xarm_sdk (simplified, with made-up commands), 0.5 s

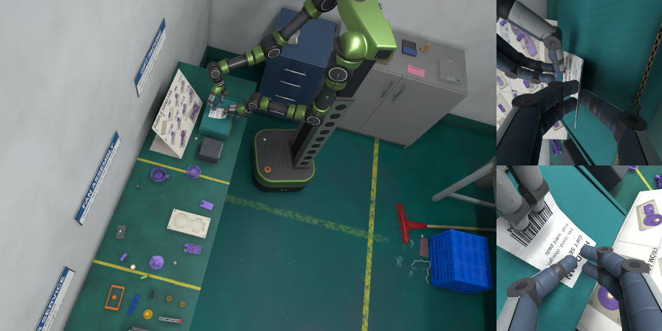R 600 19 902, 23 59 -78, 82 32 48, 4, tips 0 -11 145, 12 10 146, -12 10 147. L 525 53 901, 80 -23 -55, -53 15 -84, 0, tips 0 6 145, 12 -7 146, -12 -7 146. Base. Camera 734 1246 2666, -16 -42 -89, -99 7 14
right.set_servo_cartesian([599.5, 18.9, 901.6, 148.3, -23.9, 125.6])
right.set_gripper_position(27)
right.move_thumb(0.0, -11.1, 145.4)
right.move_index(11.5, 9.9, 146.5)
right.move_middle(-11.5, 9.9, 146.5)
left.set_servo_cartesian([524.9, 52.7, 900.6, -123.4, 0.0, -106.0])
left.set_gripper_position(0)
left.move_thumb(0.0, 6.2, 144.7)
left.move_index(11.5, -7.2, 146.1)
left.move_middle(-11.5, -7.0, 146.3)
base.move(0.0, 0.0, 0.0)

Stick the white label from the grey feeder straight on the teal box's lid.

right.set_servo_cartesian([598.6, 25.6, 886.6, 148.2, -23.9, 125.7])
right.set_gripper_position(30)
right.move_thumb(0.0, -11.5, 145.1)
right.move_middle(-11.5, 9.8, 146.5)
left.set_servo_cartesian([524.0, 52.8, 900.1, -123.9, 0.0, -106.0])
left.move_thumb(0.0, 1.1, 142.9)
left.move_index(11.5, -1.1, 143.4)
left.move_middle(-11.5, 0.0, 143.3)
base.move(0.1, 0.1, 0.0)
